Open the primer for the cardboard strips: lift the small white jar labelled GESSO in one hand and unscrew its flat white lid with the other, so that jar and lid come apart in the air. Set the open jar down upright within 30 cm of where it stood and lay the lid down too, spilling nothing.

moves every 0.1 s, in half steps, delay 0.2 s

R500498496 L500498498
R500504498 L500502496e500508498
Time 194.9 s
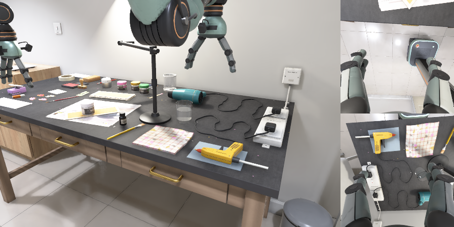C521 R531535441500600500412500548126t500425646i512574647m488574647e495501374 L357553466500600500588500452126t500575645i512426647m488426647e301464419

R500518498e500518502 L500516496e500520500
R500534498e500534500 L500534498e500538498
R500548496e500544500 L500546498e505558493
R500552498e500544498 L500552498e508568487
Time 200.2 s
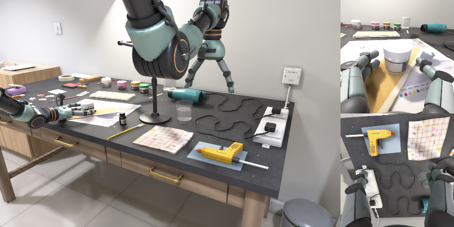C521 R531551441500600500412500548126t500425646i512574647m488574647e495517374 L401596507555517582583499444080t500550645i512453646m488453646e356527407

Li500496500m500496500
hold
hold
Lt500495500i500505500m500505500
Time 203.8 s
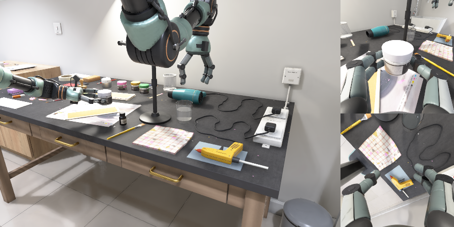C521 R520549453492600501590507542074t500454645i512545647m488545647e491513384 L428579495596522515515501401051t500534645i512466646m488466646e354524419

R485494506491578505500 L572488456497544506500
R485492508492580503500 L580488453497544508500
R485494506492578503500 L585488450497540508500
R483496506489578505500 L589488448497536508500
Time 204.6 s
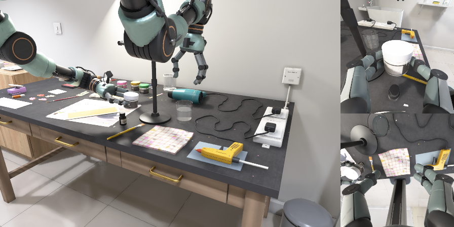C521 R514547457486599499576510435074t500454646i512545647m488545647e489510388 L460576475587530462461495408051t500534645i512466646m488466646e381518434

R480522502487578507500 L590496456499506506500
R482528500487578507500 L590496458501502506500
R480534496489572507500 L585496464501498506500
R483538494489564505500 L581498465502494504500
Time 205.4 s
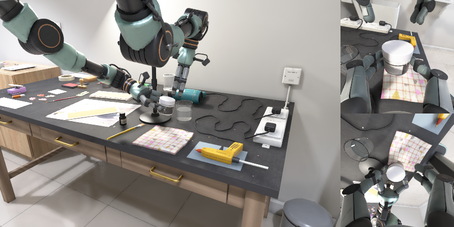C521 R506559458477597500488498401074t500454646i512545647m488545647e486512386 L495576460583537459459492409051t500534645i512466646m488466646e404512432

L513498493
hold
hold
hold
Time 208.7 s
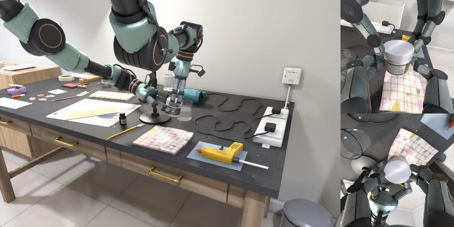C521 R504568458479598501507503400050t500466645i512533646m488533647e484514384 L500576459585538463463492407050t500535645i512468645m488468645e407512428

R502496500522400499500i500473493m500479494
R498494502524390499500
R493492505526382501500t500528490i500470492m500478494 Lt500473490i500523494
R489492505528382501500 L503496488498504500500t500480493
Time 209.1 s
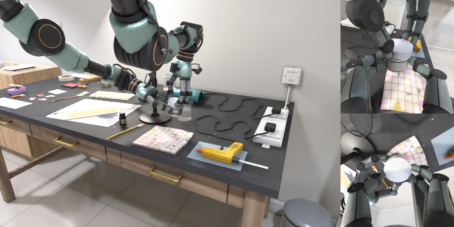C521 R504569457479598500559513420048t500468645i512536646m488531646e484514384 L500576460585538463463493407045t500531645i512468645m488469645e406512428

R487492507528382503500t500524492i500465491m500475493 Lt500492498i500519496m500513497
R483498506528382503500t500514495i500473494m500481495 Lt500499500i500511498m500501500
R481502508526382505500t500501500i500479496m500491497 Lt500504502i500507500m500492503
R479506508526382505500t500496502i500487498m500497500 Lt500509503i500501502m500489503
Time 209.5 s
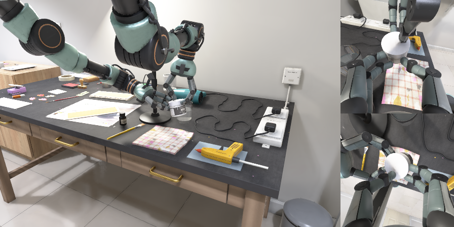C521 R506567457481598500598519492015t500492637i512530644m488519643e484514384 L498578461584539463463492407019t500515640i512471644m488486642e406512430

R477508507526380505500t500494503i500490500m500501501 L522480481500504496500t500513504i500497503m500488503
R477508503524382505500t500502501i500485498m500495501 Lt500510502i500497503m500491502
R486506500524380503500t500503501i500489499m500499503 Lt500500501i500506501m500500501
R496498502526382501500t500505500i500492500m500496501 Li500507500
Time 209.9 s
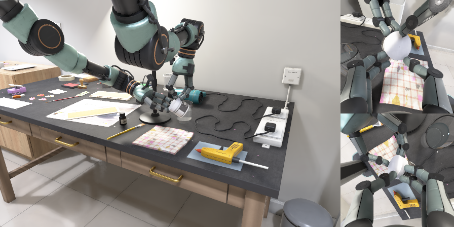C521 R505567458481598501571513569010t500489639i512521644m488511640e484514384 L498578460584539463464491407033t500523643i512470645m488476645e406512429

R496496502522406501500t500502501i500498501m500498501
R498496500510450499500t500502501i500497501m500497500 Lt500496500i500505500m500505500
R498498498502486500500t500490506i500507504m500506504 Lt500502501i500499501m500499501
Rt500495505i500502503m500502503 Lt500497501i500503501m500503501
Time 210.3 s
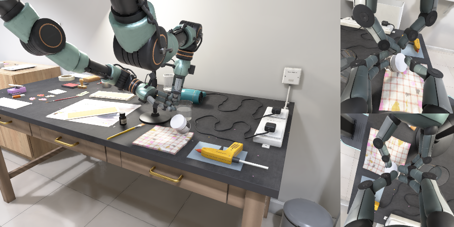C521 R504568458480598501500499600000t500493640i512509643m488509643e483514384 L500576459584538462462492408032t500524644i512475646m488475646e407512429

Rt500498503i500500502m500500502 Li500504501m500504501
Rt500503501m500496501 Lt500496500m500505500
Rt500505500i500496500m500496500 Lt500495500i500505500m500506500
Rt500504500i500496500m500495500 Lt500495500i500506499m500506499
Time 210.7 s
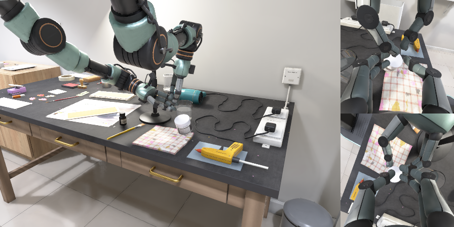C521 R504568458480598500494498600007t500488645i512512646m488511646e483514384 L500576459584538462462492408027t500521645i512478647m488477647e407512429

R498496500t500505500i500496500m500495500 Li500506500m500506500
Ri500496500 Lt500496500i500505500m500505500
Rt500510496i500493497m500493497 Lt500496500i500505500m500505500
Rt500520489i500485493m500484492 Lt500496500i500505500m500505500
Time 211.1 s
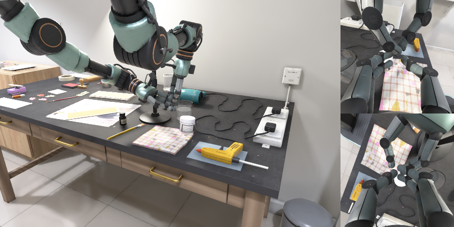C521 R504567458480598500494498600000t500493645i512507646m488506647e483514384 L500576459584538462462492408015t500516645i512484646m488484647e407512429

Rt500521487i500483492m500483491 Lt500496500i500505500m500505500
Rt500514492i500489495m500488494 Lt500495500i500505500m500505500
Rt500506497i500495498m500494497 Li500505500m500506500
Rt500499500i500501500m500499500 Lt500495500i500505500
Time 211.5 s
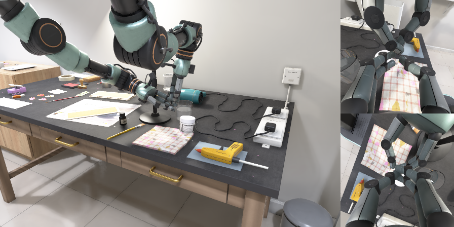C521 R503567458480598500494498600000t500499644i512503645m488502646e483513385 L500576459584538462462492408005t500512645i512490647m488490647e407512429

Rt500498500i500502500m500501500 Lt500493497i500507497m500507497
Ri500501500 Lt500482491i500515493m500514493
R500496498t500497500i500503501m500503500 L496496498t500486492i500510494m500510494
R500488498498506498500t500482503i500518503m500518503 L488496501500502500500t500509500i500489501m500489501
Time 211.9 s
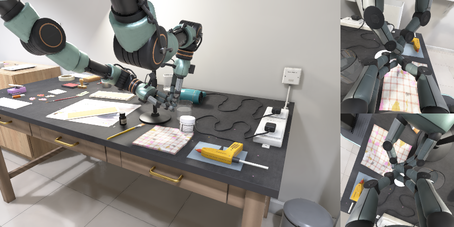C521 R503567458480598500494498600000t500496644i512504646m488503646e483513385 L500576459584538462462492408000t500506645i512495646m488495647e407512429

R500482498498514498500t500465503i500533503m500533503 L477496503500504498500t500534503i500464503m500465503
R502478500496524498500t500463501i500536501m500536501 L469494506498506498500t500541503i500458502m500458502
R506480499493536495500t500471499i500527499m500527499 L461494509498506498500t500534502
R510484501491544495500t500485498i500516498m500517498 L454494513498508498500t500521499i500480498m500480498
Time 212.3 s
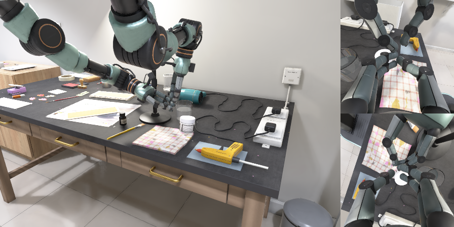C521 R504566458480598501498499600022t500480647i512519648m488518649e483513385 L498576459584538461461492408009t500513645i512487647m488487647e406512429

R512492503493548495500t500494499i500507498m500508498 L452494512498508498500m500490499
R516498504493552493500i500503499 L456494513
R516502502493552493500 L465496508500504498500i500498500
R518506502493552493500 L473496505
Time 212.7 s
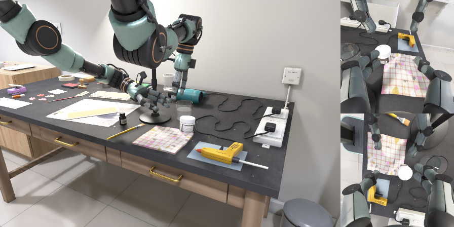C521 R506563459484599500528504596077t500452646i512546647m488546647e483513386 L489576462582536456456491411078t500548646i512453647m488453647e402513432

R518510504493550493500 L484496502498502498500
R517514506495550493500 L492498499
R516516504495552493500
R516518504497552494500
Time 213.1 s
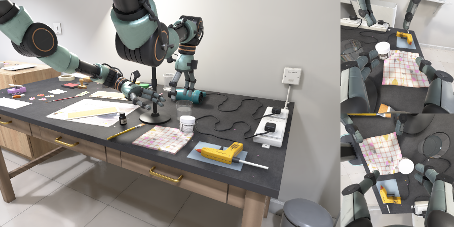C521 R510564460489599500561507579078t500452646i512547647m488547647e485512387 L484575464582535454454491411082t500550646i512451647m488451647e399514433

R516518504497550494500 L498496498
R514522504497550494500
R512524503497550494500
R510524501499550494500
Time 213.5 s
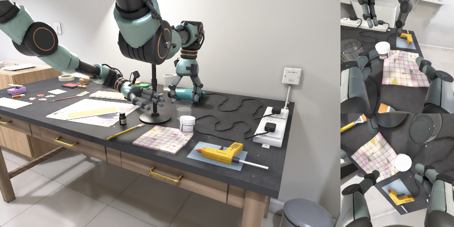C521 R513569461493600500586506551078t500452646i512547647m488547647e486511388 L484575464582535454454491412082t500550646i512451647m488451647e399513433

R508522501499548494500
R504522498501542494500
R502520498501532494500
R500518498500520496500
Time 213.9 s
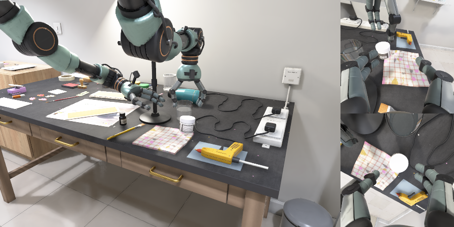C521 R516574462497600500598503518078t500452646i512547647m488547647e487510389 L484575464582535454454491412082t500550646i512451647m488451647e399513433

R500510500500512498500
hold
R498498498
hold
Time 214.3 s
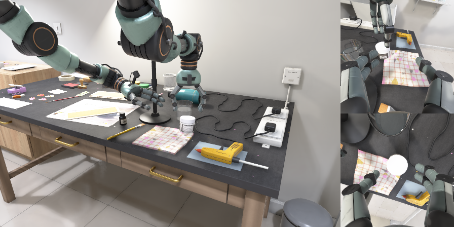C521 R516578463500600500600500500078t500452646i512547647m488547647e487510389 L484575464582535454454491412082t500550646i512451647m488451647e399513433

hold
R500504498500500502500t500502500i500499500m500499500
R500512498498500502500t500506500i500496500m500496500
R502522500494500503500t500502500i500498500m500498500
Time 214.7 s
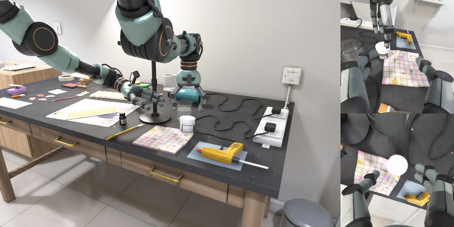C521 R516578463500600500600500500078t500452646i512547647m488547647e487510389 L484575464582535454454491412082t500550646i512451647m488451647e399513433

R502528500491500505500t500506500i500495500m500495500
R502532500493500505500t500498500i500501500m500501500
R500530498495500505500t500501500i500497500m500497500
R498522496t500503500i500497500m500497500
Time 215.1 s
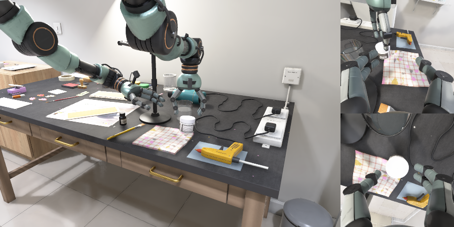C521 R516583463498600496600502500071t500456646i512544647m488544647e490505392 L484575464582535454454491412082t500550646i512451647m488451647e399513433

R497512496t500501500i500498500m500498500
R497506494t500505500i500497500m500496500
Rt500499500i500501500m500499500
Ri500501500m500501500
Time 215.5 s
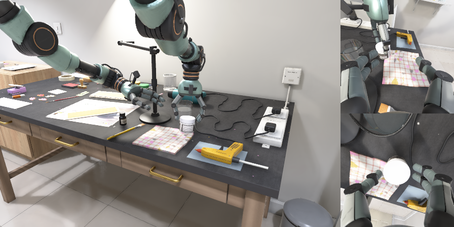C521 R516588463495600493600505500066t500458646i512541647m488542647e494499397 L484575464582535454454491412082t500550646i512451647m488451647e399513433

Rt500504500i500496500m500496500
Ri500495500m500495500
hold
Rt500505500i500495500m500495500
Rt500505500i500495500m500495500
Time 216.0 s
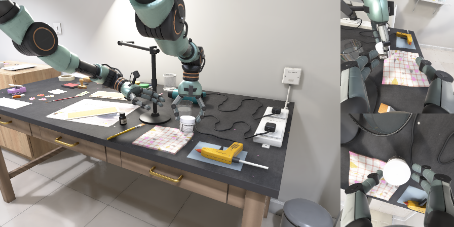C521 R517589463495600494600505500060t500461646i512539647m488538647e494499397 L484575464582535454454491412082t500550646i512451647m488451647e399513433

Rt500505500i500495500m500495500
Rt500505499
Rt500517496i500488498m500488498
Rt500529491i500479495m500480495
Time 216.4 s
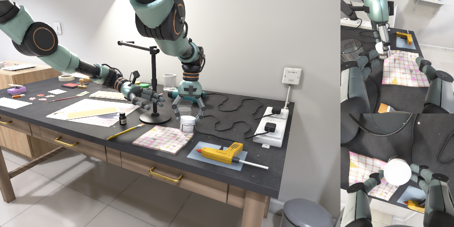C521 R516589463495600494600505500053t500464646i512535647m488534647e494499397 L484575464582535454454491412082t500550646i512451647m488451647e399513433

Rt500531489i500476494m500476494
Rt500532489i500474493m500475493
Rt500531489m500474493
hold
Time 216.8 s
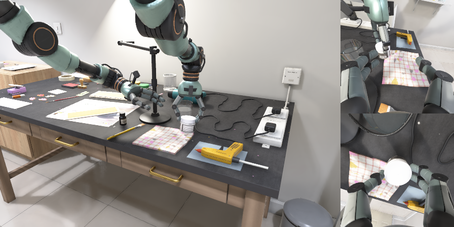C521 R516589463495600494600505500050t500467645i512534647m488534647e494499397 L484575464582535454454491412082t500550646i512451647m488451647e399513433

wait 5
R498486496
R497474496500502500500
R493462493500510502500
R489454491500522502500
R485454490500550504500
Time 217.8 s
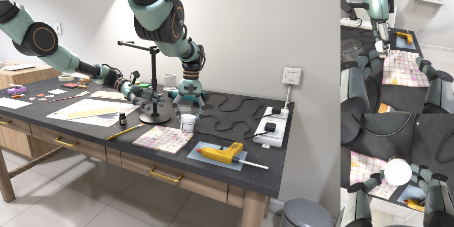C521 R516587463495600494600505499050t500467645i512534647m488534647e493501395 L484575464582535454454491412082t500550646i512451647m488451647e399513433

R483458490497576506500
R483464488493590507500
R483468488491592507500
R481470490491592507500
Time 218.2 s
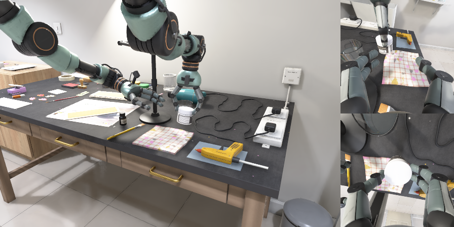C521 R514578461491599496594507466050t500467645i512534647m488534647e490507390 L484575464582535454454491412082t500550646i512451647m488451647e399513433

R479474489489592507500
R477476489487592507500
R477478487487590508500
R479482489487580508500 L505498495
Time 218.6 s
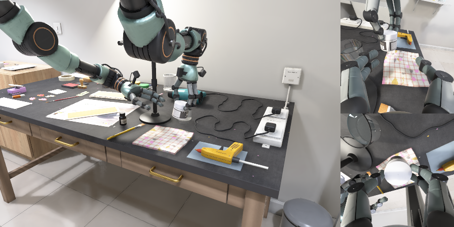C521 R510572459483599498553507415050t500467645i512534647m488534647e488511387 L484575464582535454454491412082t500550646i512451647m488451647e399513433

R483488490487570507500 L513498492502498502500
R483490494491548505500 L526496487502496502500
R483490492494532503500 L534498484502496502500
R489494493496514502500 L541498481502496502500
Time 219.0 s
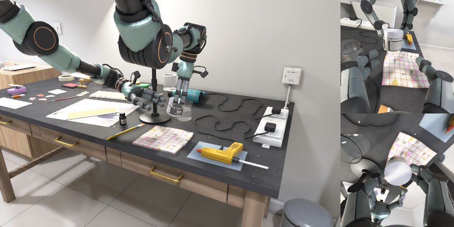C521 R506569458478597500497500400050t500467645i512534647m488534647e486513384 L485575463582535455455491411082t500550646i512451647m488451647e399513433

L542498483502494502500
R500498498 L542498483502492502500
R500496500500500500500 L536500486502492502500
L528500487502494502500
